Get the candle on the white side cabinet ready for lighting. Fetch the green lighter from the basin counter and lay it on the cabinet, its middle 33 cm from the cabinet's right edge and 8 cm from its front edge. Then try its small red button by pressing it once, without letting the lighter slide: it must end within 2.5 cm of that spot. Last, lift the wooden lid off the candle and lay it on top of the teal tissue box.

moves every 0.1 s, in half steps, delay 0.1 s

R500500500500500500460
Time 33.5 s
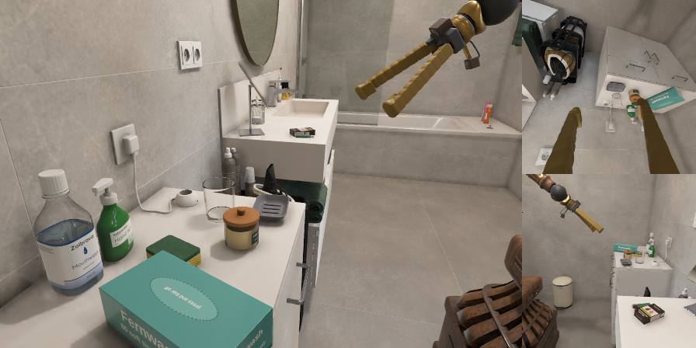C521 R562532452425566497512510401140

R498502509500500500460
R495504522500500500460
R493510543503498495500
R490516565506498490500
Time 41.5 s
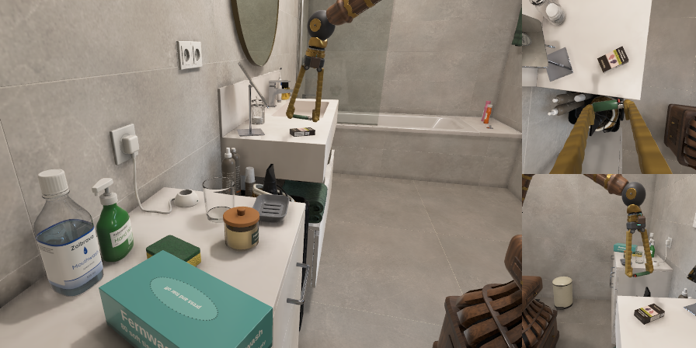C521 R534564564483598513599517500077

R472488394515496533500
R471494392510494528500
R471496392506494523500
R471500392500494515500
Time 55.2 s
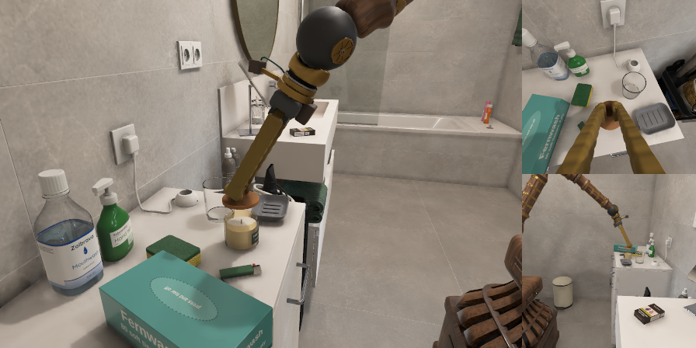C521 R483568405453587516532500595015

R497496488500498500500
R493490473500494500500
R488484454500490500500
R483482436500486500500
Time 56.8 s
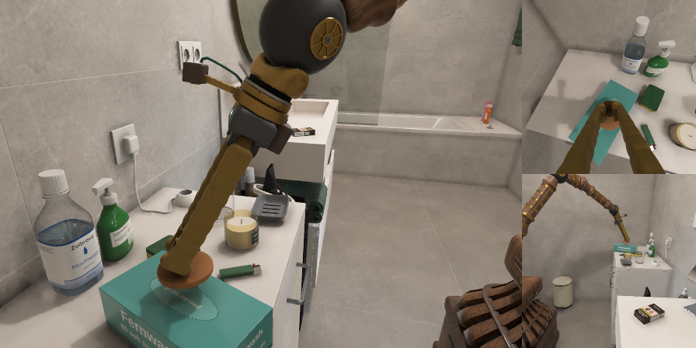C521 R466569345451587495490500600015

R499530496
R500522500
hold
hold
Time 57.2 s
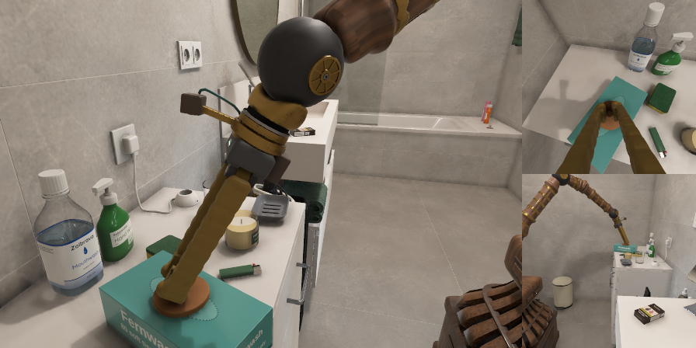C521 R466576342450587494488500599015

hold
hold
R500502500500500500512
hold
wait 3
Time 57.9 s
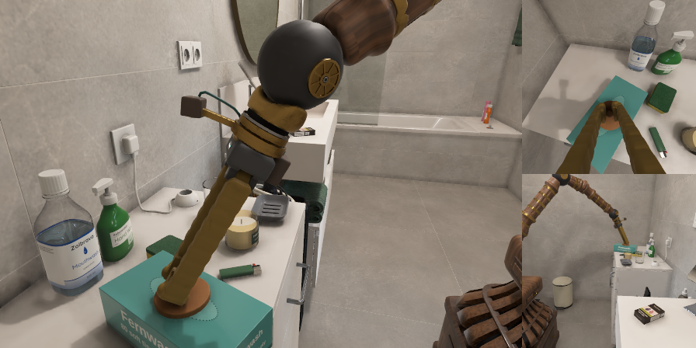C521 R466576342450587494488500599015

hold
hold
hold
R502494499
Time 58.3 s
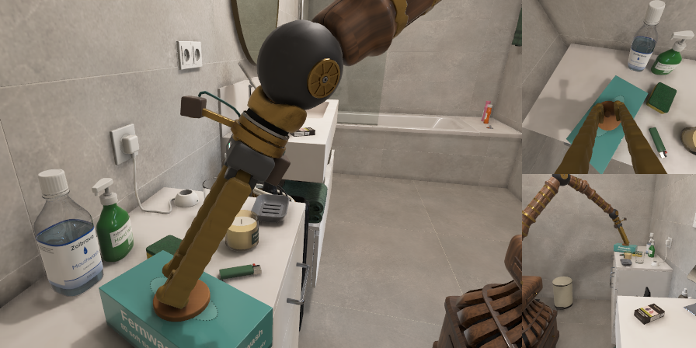C521 R466576342450587494488500599027

R502482499
R504462501500500500540
R513446503500500500540
R530432504500500500540
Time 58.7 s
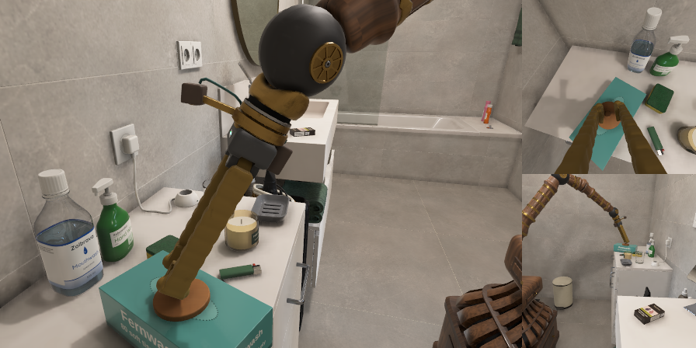C521 R467571342450587494488500599027

R553426505500500500540
R570426508500500500540
R577430511500500500540
R575438511499500498540
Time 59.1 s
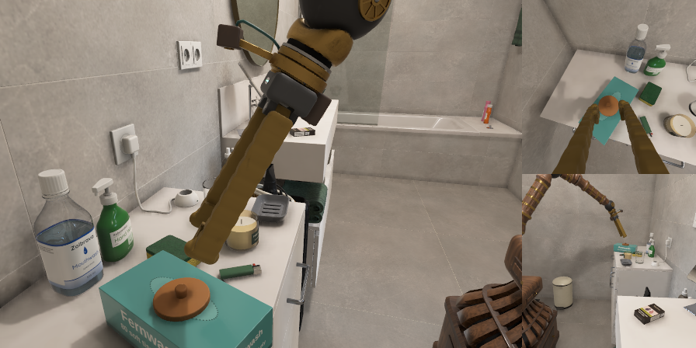C521 R479556344450586494488500599055

R566446507501500498540
R551458505501500498540
R535472505499502498540
R519484503499502498540
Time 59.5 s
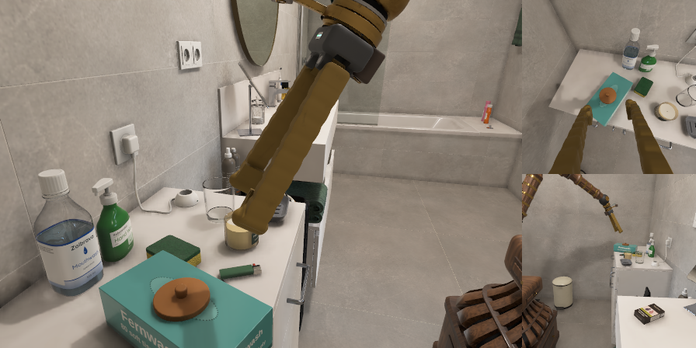C521 R492545345450586494488500599091

R508492500499500498540
R502500499499500498535
hold
hold
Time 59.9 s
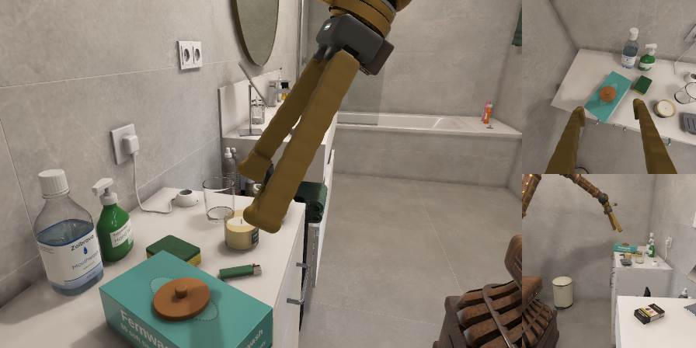C521 R493544345451587494489501599132

hold
hold
hold
hold
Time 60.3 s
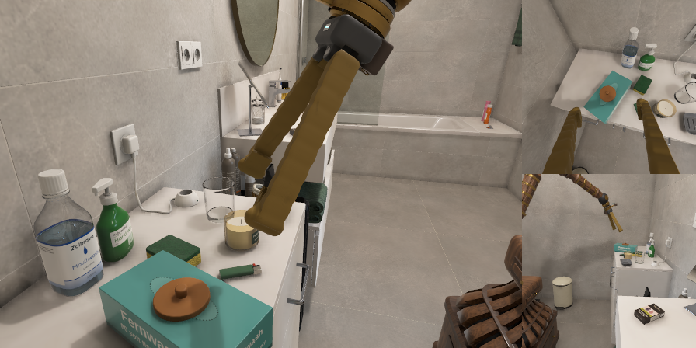C521 R493544345451587494489501599140

hold
hold
hold
hold
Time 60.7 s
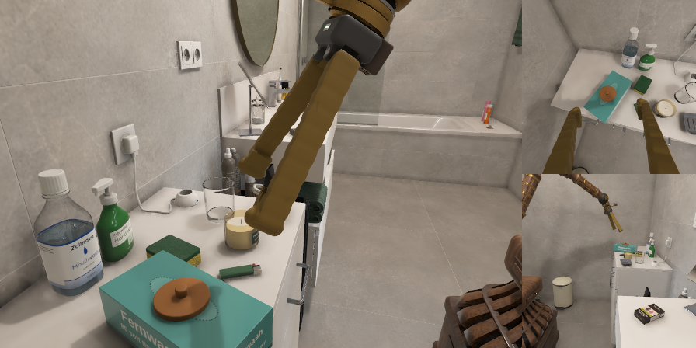C521 R493544345451587494489501599140

hold
hold
hold
hold
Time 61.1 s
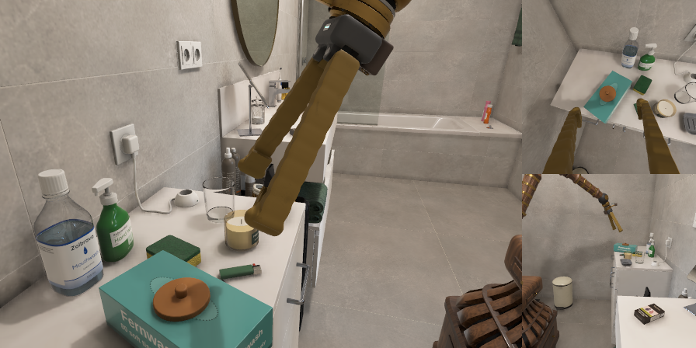C521 R493544345451587494489501599140

done
